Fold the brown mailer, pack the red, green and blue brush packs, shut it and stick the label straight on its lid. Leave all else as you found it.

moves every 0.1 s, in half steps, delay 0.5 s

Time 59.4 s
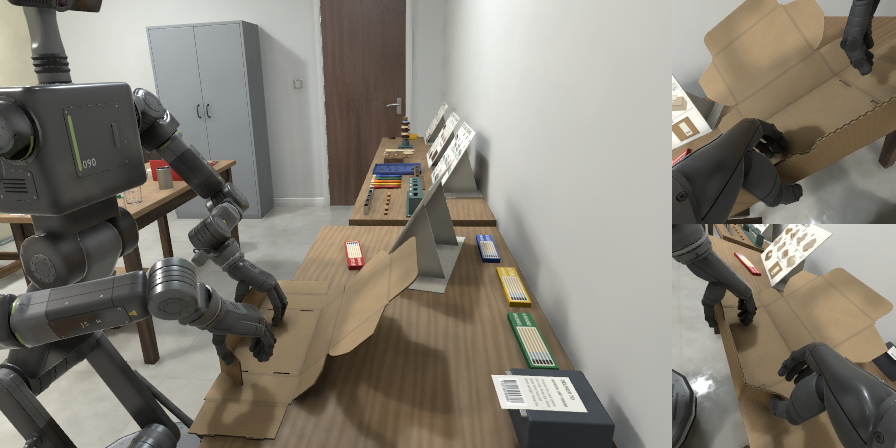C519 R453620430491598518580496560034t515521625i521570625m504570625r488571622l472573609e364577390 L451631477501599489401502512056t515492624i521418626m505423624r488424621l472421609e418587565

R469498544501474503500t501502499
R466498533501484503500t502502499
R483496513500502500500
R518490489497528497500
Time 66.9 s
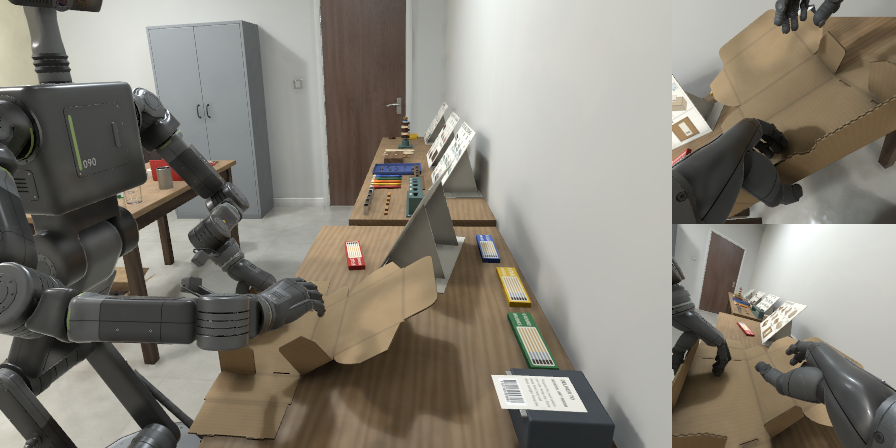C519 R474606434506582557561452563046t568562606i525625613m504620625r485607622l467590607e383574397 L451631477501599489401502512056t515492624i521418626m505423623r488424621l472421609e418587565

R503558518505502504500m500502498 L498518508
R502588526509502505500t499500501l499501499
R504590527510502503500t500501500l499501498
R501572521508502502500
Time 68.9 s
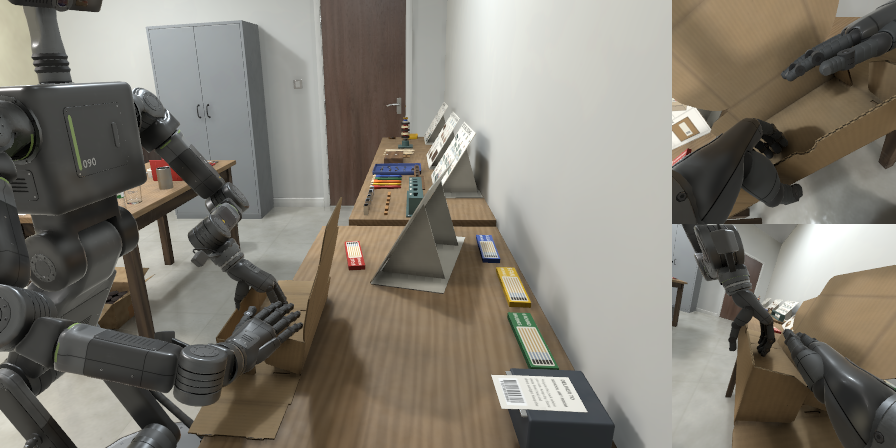C519 R454629442500580560551448569030t556604574i526643597m504653602r482645598l461623584e373584403 L451631477501599489401502512056t515492624i521418626m505423623r488424621l472421609e418587565

R501514523504500499500t501500501l499499501 Lt500499500m499494502r500493500l500493500
R499516521t502499501
R498516512503502499500 Lt500498500r500493500l501496500
Rt499500500 L500518506t500498500m499493503r500495500l501499500
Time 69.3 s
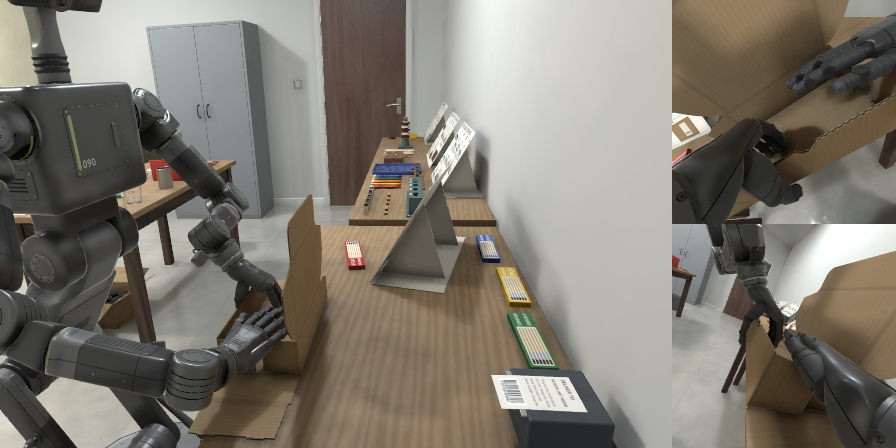C519 R453632442507582557544446572029t555604574i526643597m504653602r482645598l461623585e370585402 L451631477501599489401502512056t515492624i521418626m505423623r488424621l472421609e418587565

Lm499492503
Lm499491503r500497501
R498516508t499501500 Li499500500m499490504r500499501
Rt500500501l501500500 Lm499488504r500500501
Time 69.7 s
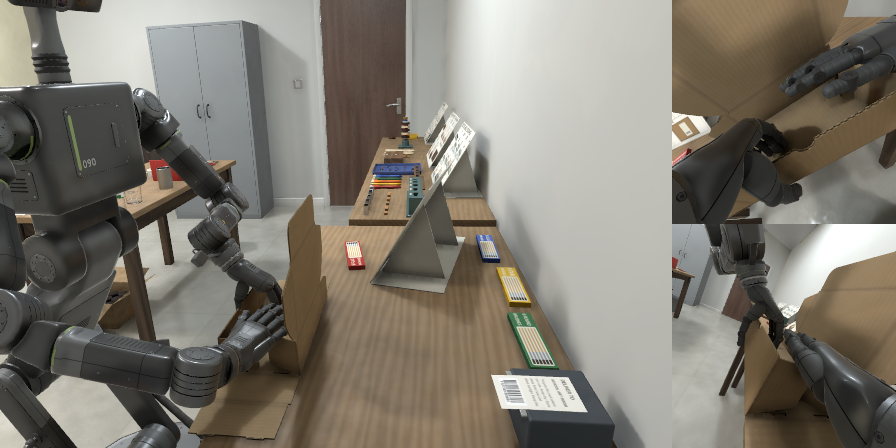C519 R454632445507581559544445571030t556604574i526643597m504653602r482645598l460622586e370586404 L451631477501599489401502512056t515491624i521417626m505422623r488419621l472415609e418587565

Rl501501500 L500516506t500502500i500497500m498485504r500498500l500497500
Rt501499501 L499504508t500503500i500496500m498482503r500497500l500499500
L499484508m498481503l500499500
L499448508i500499500m499484501r500499500l500498500
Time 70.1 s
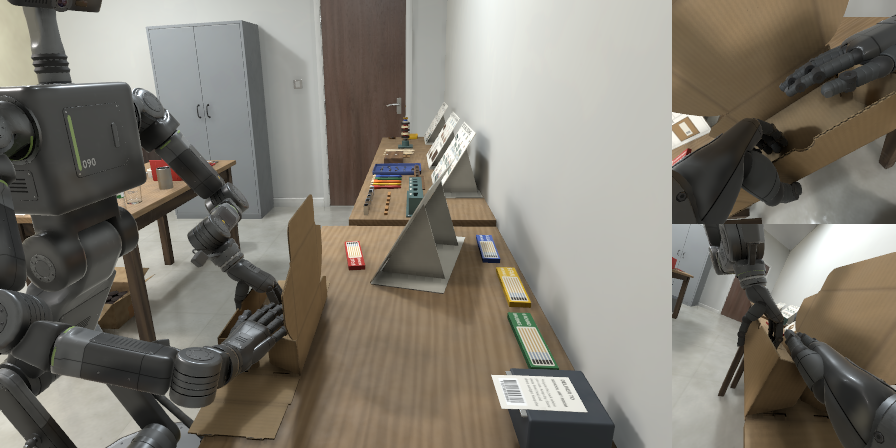C519 R454632445508580559544444570029t554604574i526643597m504653602r482645598l460622586e370586404 L451631477501599489401503512055t515490624i521417626m505422623r488416621l473415609e418587565

Rl499500500 L497412510499504502500t500496500i500503500m500503500r500503500l500503500e526480504
L492402525499516502500t500490500i500509500m501507499r500509500l500510500e532468530
L492414544497528501500t500488500i500512500m501509499r500512500l500511500e526460561
L495428566496536499500t500489500i500512500m501510499r500512500l500510500e516454594
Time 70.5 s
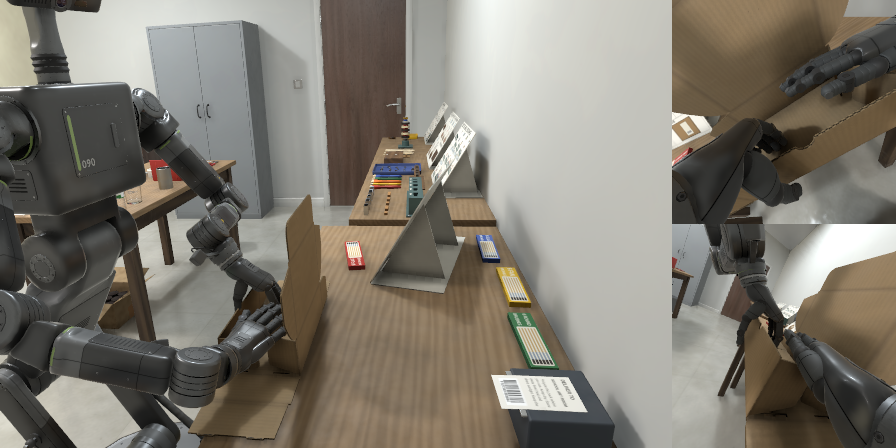C519 R454632445508580559544444570029t555604575i526643597m504653602r482645598l461623585e370586404 L450630478500599489401502512063t515491624i521414626m503412626r488413622l473413609e418587565

L500448582496538499500t500498500i500505500m501512499r500505500l500504500e504446615
L504474590498536499500t500498500i500504500m500512500r500505500l500503500e488438627
Rt499501500l499499500 L507498589498534499500t500498500m500512500
L507528570497532501500t500497500m500505500
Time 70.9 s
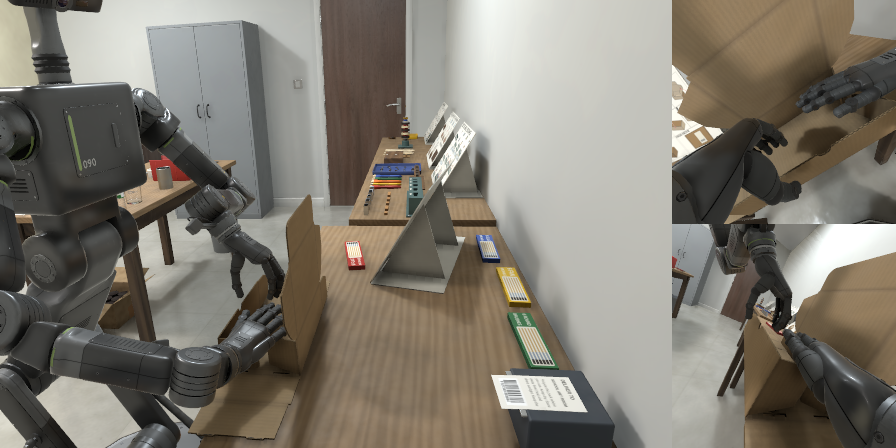C519 R454632445508580559544444570030t556604575i526643597m504653602r482645598l460624585e370586404 L449613482499599489402501519056t515486624i521420626m503409626r488419622l473420610e422583568

L507550549497526501500t500501500l500501500
Rt501500500 L507568523498516499500t500493498i500504499m500501499
Rt499500500 L513570506497508501500t500499500i501500500m500503500
Rt499500500l500501497 L529550495494508504500t500494499i500503499m500502500
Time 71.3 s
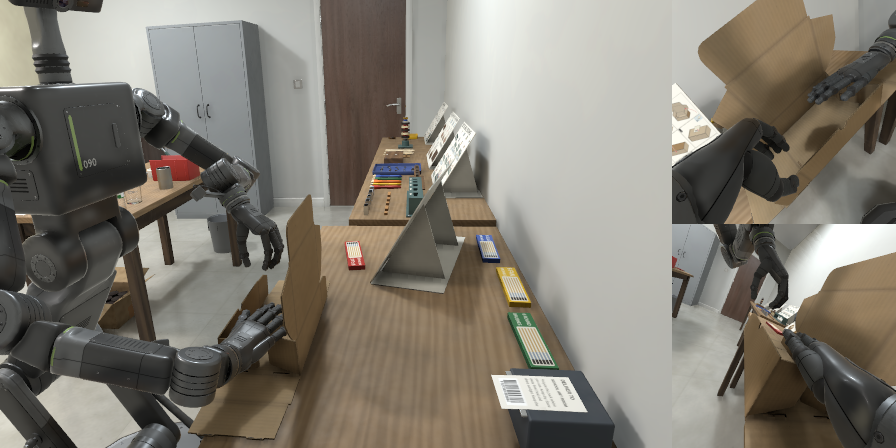C519 R454632445508581559544444570030t556604575i526643597m504653602r482645598l460624584e370586404 L449604499497599487410503544039t515480624i521428626m504423625r488428622l473426610e423572591

Rt499500500l500501497 L549522486494516506500t501489498i500505499m500503500
Rt497501501l499502496 L556506476494526504500t500502500i500499500m500501500
Rt496501501l499502495 L552500462495534503500t500505501
Rt498501501l499503494 L539498452497540503500t500507501m500499500
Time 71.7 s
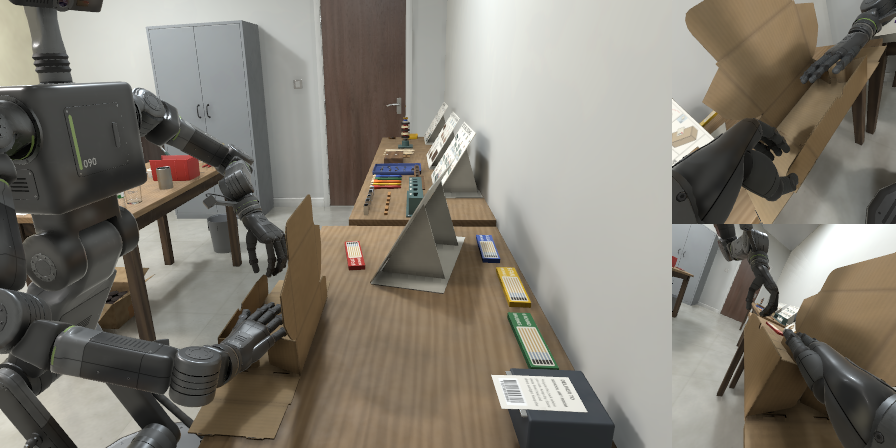C519 R454632445509581559543444571030t557604574i526643597m504653602r482645598l460622587e370586404 L450616507495599487419504559031t515475624i521431625m504428625r488430622l473427610e416565605

Rl499503494 L527498444497544503500t499503501
Rl499503494 L512498437497548503500i500499500
Rt499500500l499503493 L498498436497548501500t500499500
Rt501499500l499503493 L483498437497546501500t501495499
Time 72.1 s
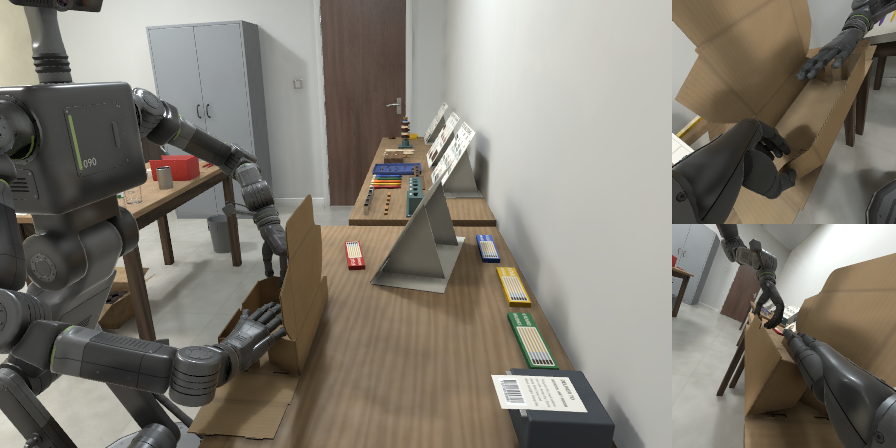C519 R454632445509581559543444571029t556604574i526643597m504653602r482645598l460623586e370586404 L459621504489598484428503570027t516474624i521433625m504431625r488430622l473427610e420564603

Rl499503494 L467500439499546504500t503490499
Rl499503493 L458500448499540504500t504488499
Rt499500500l499503493 L456498462499530502500t503491499
Rt500500501l499502494 L456500475499518502500t502493499
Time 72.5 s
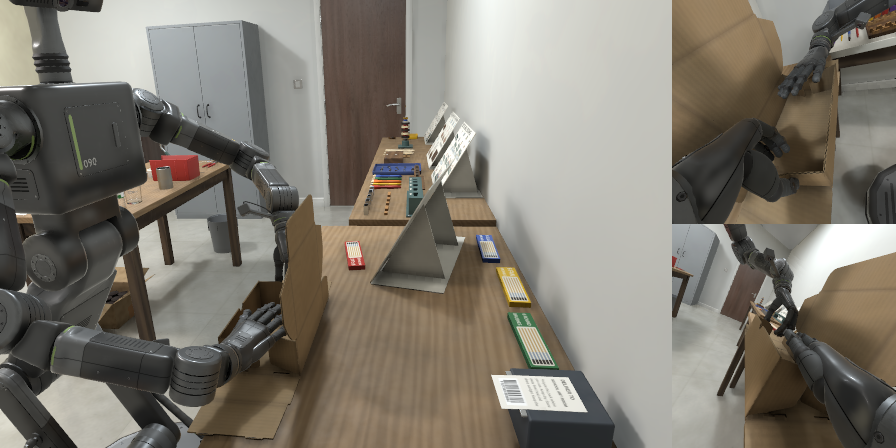C519 R454632445508581559544444571029t554604574i526643597m504653602r482645598l460625583e370586404 L463620492481597487455503589040t513485625i521430625m504430625r488430622l473427610e431561592

Rl500501496 L466498487t502496500
Rt500500501l500500497 L506492502501480498500
Rt501500500l500500497 L546482519501454496500t501500500e500482534
Rl500500497 L566466536501440496500t501501500
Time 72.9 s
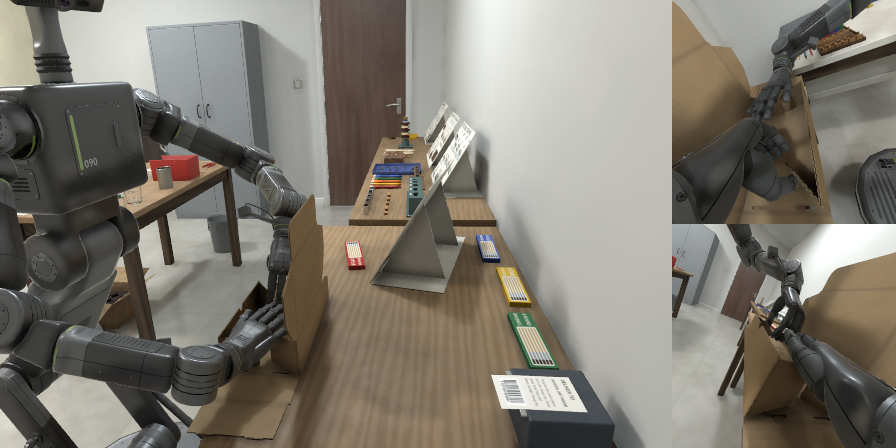C519 R454632445508581558544445571029t555604574i526643597m504653602r482645598l459628578e370586404 L457620481477597493484504599032t514477624i521430625m504430625r488430622l473427610e437562580

Rl500500497 L565458553500438500500t501502500
Rt501499501l500501496 L543458575494442506500t500503500
Rl500498501 L522468594488450511500t499503500
R495514503t500500501 L518478600486454512500
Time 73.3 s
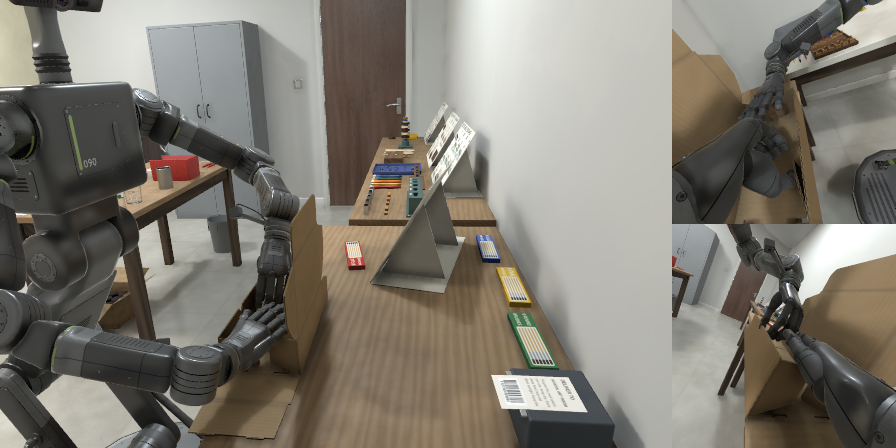C519 R454632445508581558544445571029t556604575i526643597m504653602r482645598l459629577e370586404 L454619479477597492480503598028t516472624i521430625m504430625r488430622l473427610e437563578

Rl501497504 L526486599485454514500
Rl501498504 L536498594485454514500
Rt498500500l501498505 L546512585485454514500
Rt499500500 L557528565487456513500
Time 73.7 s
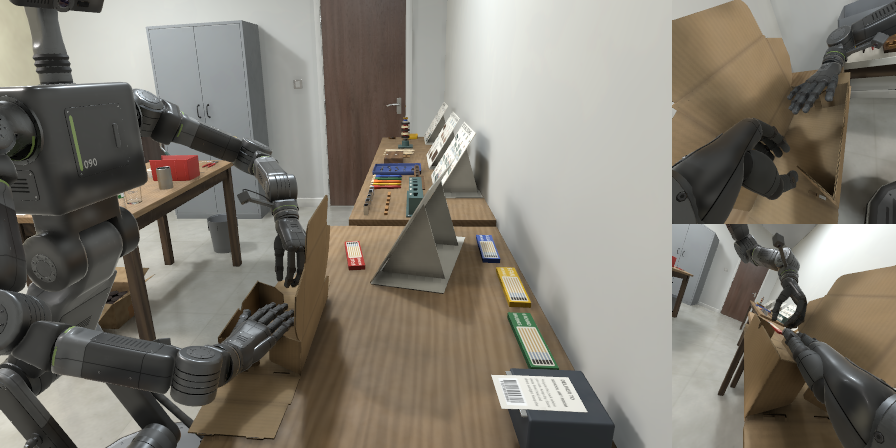C519 R454632445508581558544445571030t557603574i526643597m504653602r482645598l459629573e370586404 L465611492481596481440504580030t516475624i521430625m504430625r488430622l473427610e433558591

Rl500498504 L559536545488462511500
Rt499500500l500498504 L536524520494478506500
Rl500498504
L501498498500498500500
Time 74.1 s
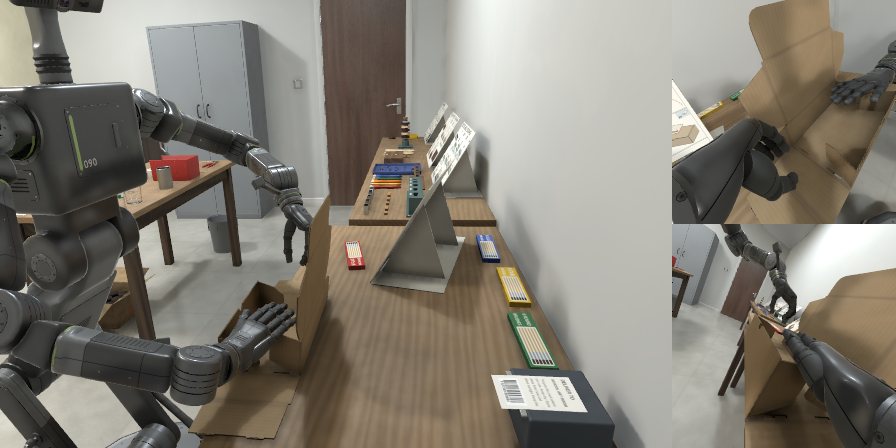C519 R454632445508581558544445571030t557604575i526643597m504653602r482645598l459626578e370586404 L472609512482591463416505555032t515476624i521430625m504430625r488430622l473427610e422554609

Rl499498503
Rl499497504
Rt502500500l499496504
Rl499496504
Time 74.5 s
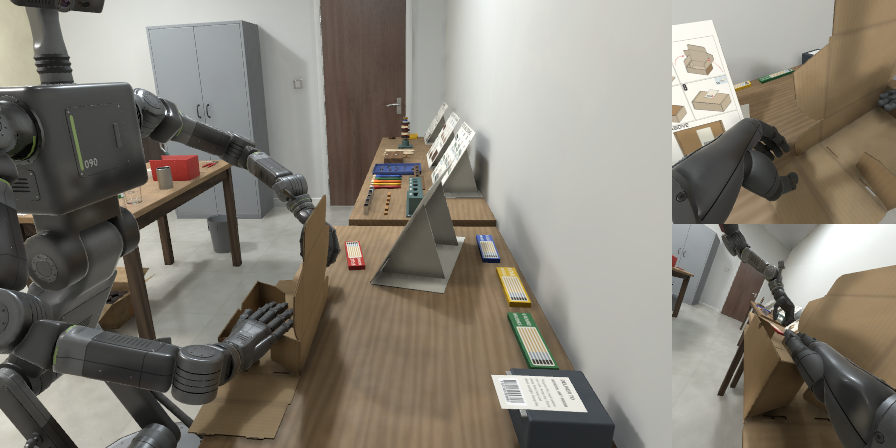C519 R454632446508581558544445571029t554604574i526643597m504653602r482645598l460625582e370586404 L481614520485587453406503535032t515476624i521430625m504430625r488430622l473427610e418555611

L499498496
Rt503499500
hold
Rl500499501 L499500497
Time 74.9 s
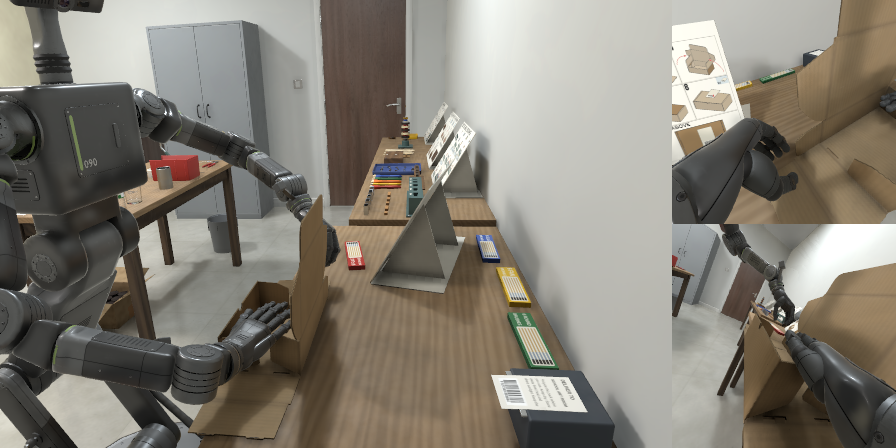C519 R454632446508581558543444571029t552605574i526643597m504653602r482645598l460624584e370586404 L481614520485587453406503534032t515476624i521430625m504430625r488430622l473427610e418555611

Rt502499501l500500501
L501500498
R496516499503500503500t502499501 L517510493497492501500
Rl499499501 L541526484494478506500
Rl499500500 L538534462494476506500
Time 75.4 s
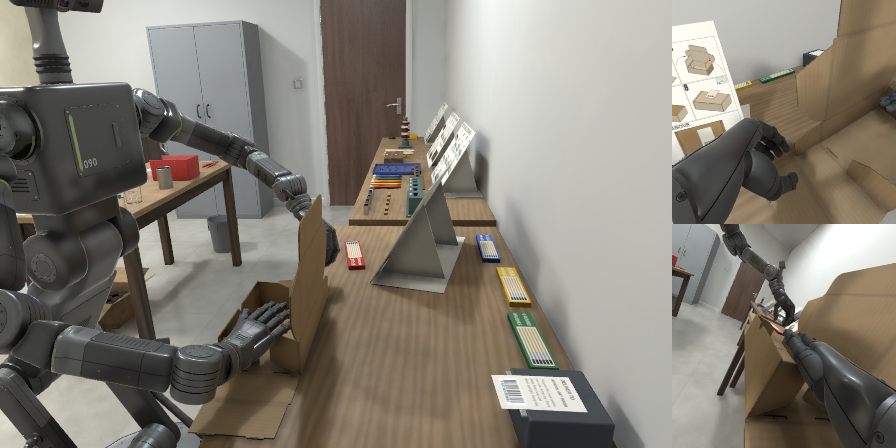C519 R454632446509581558543444571029t556604574i526643597m504653602r482645598l460621586e369586404 L481614520485587453406503534032t515476624i521430625m504430625r488430622l473427610e418555611

Rt500499500l499500499 L512530439e514544452
Rt499501500l499499501 L474520443501494496500
Rt498501500 L449512469504494489500
L435510485508490482500
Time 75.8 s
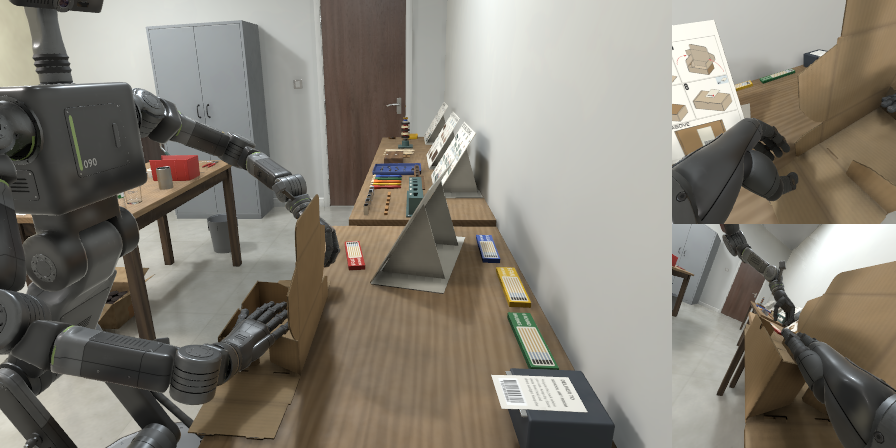C519 R454632446509581558543444571031t558603575i526643597m504653602r482645598l461623586e369587404 L482615520486587452405503532032t515476624i521430625m504430625r488430622l473427610e418556610

Rl498499500 L432510482511488474500
Rl498500499 L437512469511486468500
L445514457511484461500i500502500
Rl498501498 L455512443511484459500
